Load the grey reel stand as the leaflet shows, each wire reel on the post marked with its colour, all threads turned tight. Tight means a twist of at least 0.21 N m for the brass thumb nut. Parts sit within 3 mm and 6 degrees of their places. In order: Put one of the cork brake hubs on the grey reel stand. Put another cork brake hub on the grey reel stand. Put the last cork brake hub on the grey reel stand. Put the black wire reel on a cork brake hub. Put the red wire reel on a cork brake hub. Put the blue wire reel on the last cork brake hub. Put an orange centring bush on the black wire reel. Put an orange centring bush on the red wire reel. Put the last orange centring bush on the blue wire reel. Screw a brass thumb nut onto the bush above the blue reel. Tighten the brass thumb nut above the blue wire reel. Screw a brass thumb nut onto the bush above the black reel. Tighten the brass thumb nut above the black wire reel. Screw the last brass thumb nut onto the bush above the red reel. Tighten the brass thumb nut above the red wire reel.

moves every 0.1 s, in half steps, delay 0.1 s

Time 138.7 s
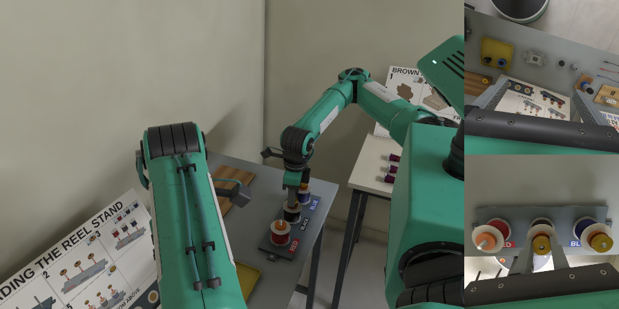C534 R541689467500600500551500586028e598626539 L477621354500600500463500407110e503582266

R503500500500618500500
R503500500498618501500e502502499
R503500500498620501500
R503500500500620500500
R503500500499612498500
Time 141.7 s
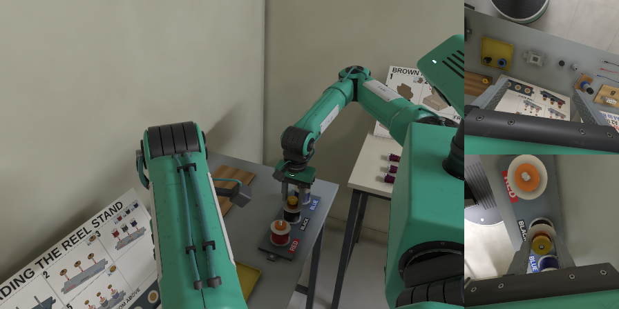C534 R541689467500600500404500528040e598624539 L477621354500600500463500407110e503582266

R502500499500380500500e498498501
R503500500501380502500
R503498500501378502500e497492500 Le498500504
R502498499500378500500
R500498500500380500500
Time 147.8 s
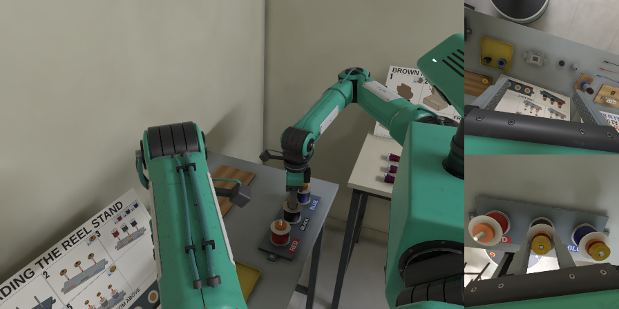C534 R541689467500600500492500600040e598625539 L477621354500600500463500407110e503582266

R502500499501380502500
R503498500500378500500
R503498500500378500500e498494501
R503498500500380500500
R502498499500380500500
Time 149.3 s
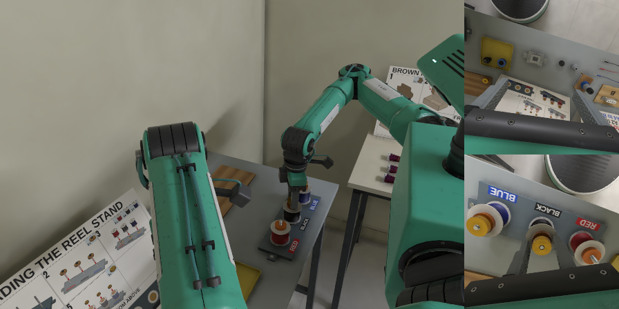C534 R541689467500600500522500402040e598622539 L477621354500600500463500407110e503582266

R502498499500470500500
hold
hold
R503500500500508500500
R503500500500546500500
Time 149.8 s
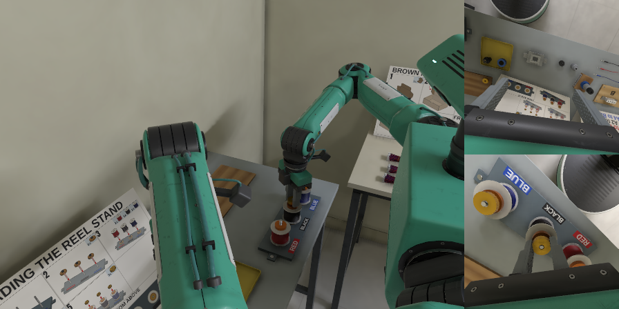C534 R541689467500600499540500408027e598621539 L477621354500600500463500407110e503582266

R503500500500590500500
R503500500500612500500e496502498
R503500500500616500500
R503500500499616498500
R503500500499616498500e497504500 Le498500504
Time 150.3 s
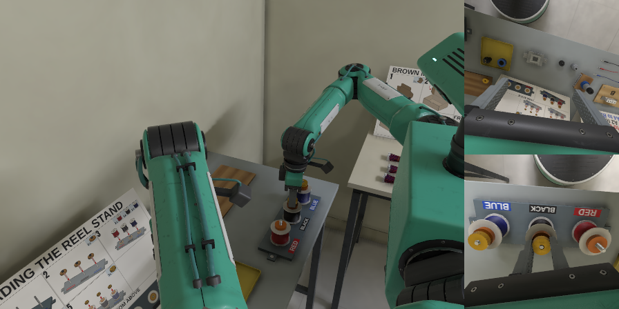C534 R541689467500600500458500409027e598623539 L477621354500600500463500407110e503581266

R503500500500616500500
R503500500500616500500
R503500500499616498500e498504501
R503500500500614500500
R502500499500614500500
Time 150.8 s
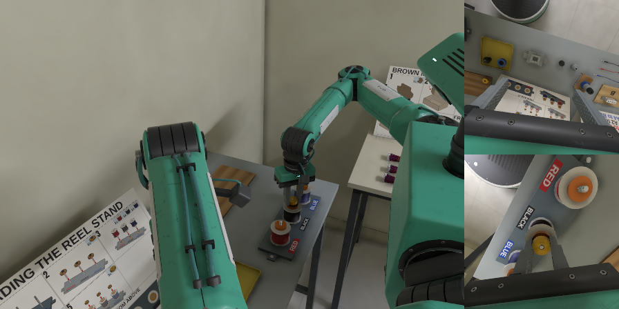C534 R541689467500600500400500493027e598624539 L477621354500600500463500407110e503582266

R502500499498614501500e498502501
R502500499498616501500
R503500500500616500500
R503500500499614498500
R503500500499614498500e501504502
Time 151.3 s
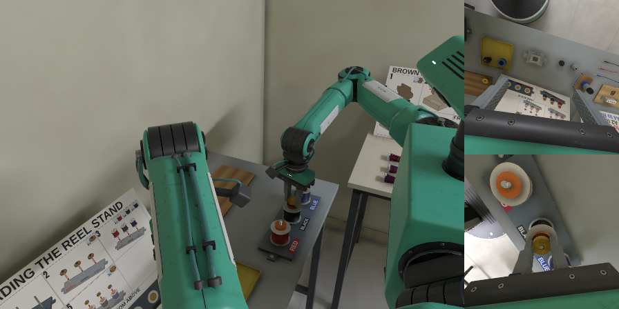C534 R541689467500600501445500583027e598625539 L477621354500600500463500407110e504582266

R503500500500616500500
R502500499500616500500e500500503
R502500499498616501500
R502500499498614501500
R503500500498616501500e502504499
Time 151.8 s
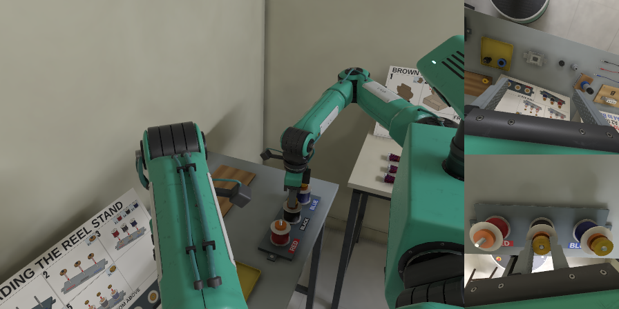C534 R541689467500600501545499589027e598626539 L477621354500600500463500407110e504582266

R503500500498616501500
R503500500498616501500
R502500499498614501500e500502500
R502500499498616501500
R502500499498610501500
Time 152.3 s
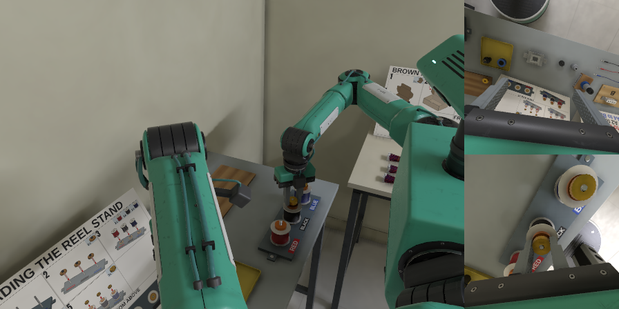C534 R541690467500600500600500505027e598627539 L477621354500600500463500407110e504582266

R503500500498568501500
R503500500498526501500
hold
R503500500500500500500
R503500500500498500513
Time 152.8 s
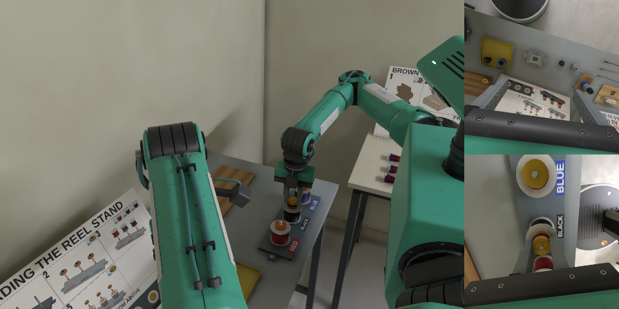C534 R541690467500600500593500464027e599628539 L477621354500600500463500407110e504582266

hold
R503500500500500500500
R502498499
R502498499500492500500
R500498500500450500500
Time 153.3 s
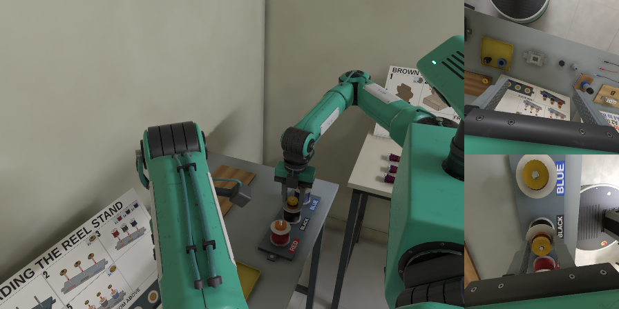C534 R541690467500600500593500464040e599628539 L477621354500600500463500407110e504582266

R500498500500406500500e498494501
R502498499500384500500
R502498499501378502500
R502498499501378502500e498494501
R503498500501380502500
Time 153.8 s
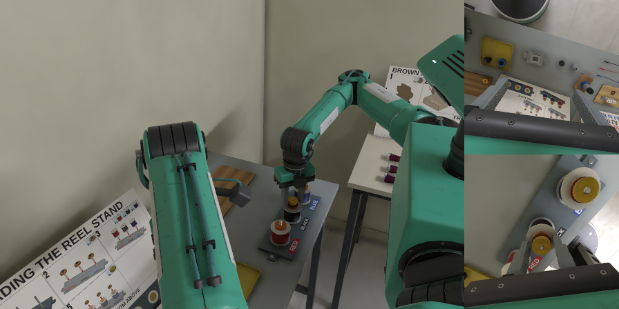C534 R541690467500600500586500551040e598627539 L477621354500600500463500407110e503582266

R502498499500380500500
R502500499500378500500e497494500 Le498500504
R500498500500378500500
R503498500501378502500
R503498500501380502500e497494500
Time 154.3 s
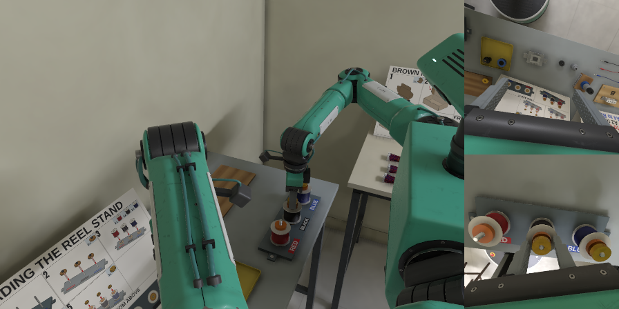C534 R541689467501600500493500600040e598625539 L477621354500600500463500407110e503581266

R502500499500380500500
R502498499500378500500
R502498499500378500500e498492501
R503500500500380500500
R500498500500380500500
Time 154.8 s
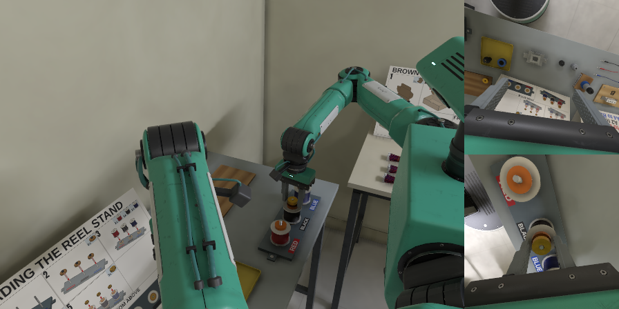C534 R541690467500600500407500538040e598624539 L477620354500600500463500407110e504582266

R502498499500378500500
R502498499500378500500e498494501
R503500500500380500500
R501498502501380502500
R503500500501378502500e500494500 Le498500504
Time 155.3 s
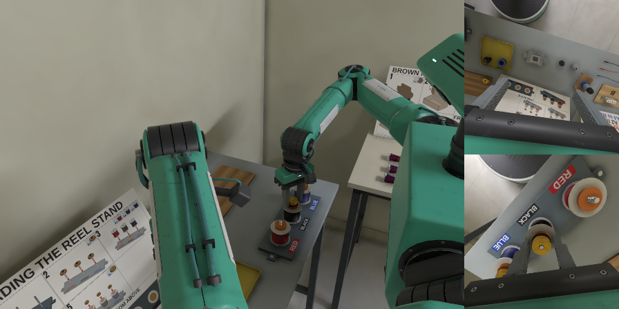C534 R541690467500600500425500434040e598623539 L477621354500600500463500407110e503581266

R502498499500378500500
R502498499500380500500
R502498499500386500500e496494498
R502498499500410500500
R502498499501438502476
